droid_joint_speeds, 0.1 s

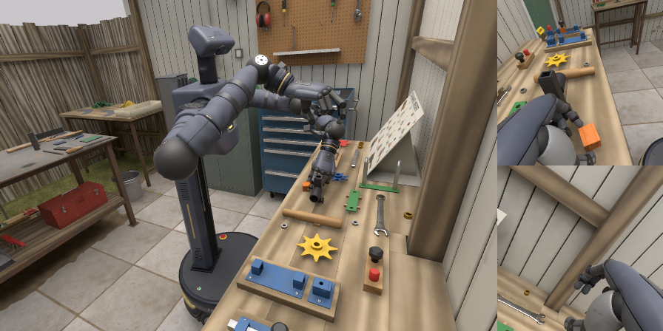R joints 83 76 -46 130 60 -87 61, 494 -326 312, 40 1 -92, 90 -22 39, 43, tips 15 18 124, 24 75 125, 6 76 125, -10 40 66, -21 39 60. L joints 79 5 -92 70 119 -58 -24, 450 -152 23, -42 -3 -91, -7 100 0, 26, tips 15 -18 125, 15 -73 125, 6 -43 74, -10 -40 66, -21 -39 60. Torso joints 643. Base. Camera 455 -1002 508, -24 87 -42, 97 23 -8

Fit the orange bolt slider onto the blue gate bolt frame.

[0.00, 0.00, 0.00, 0.00, 0.00, 0.00, 0.00, 0.56, 0.000, 0.000, 0.000, 0.000, 0.000, 0.000, 0.000, 0.000, 0.000, 0.000, 0.000, 0.000, 0.000, 0.000, 0.000, -0.02, -0.01, 0.00, -0.02, -0.01, 0.01, -0.02, 0.80, 0.001, -0.016, 0.000, 0.000, 0.014, 0.000, 0.000, 0.000, 0.000, 0.000, 0.000, 0.000, 0.000, 0.000, 0.000, 0.000, 0.000, 0.000, 0.00]
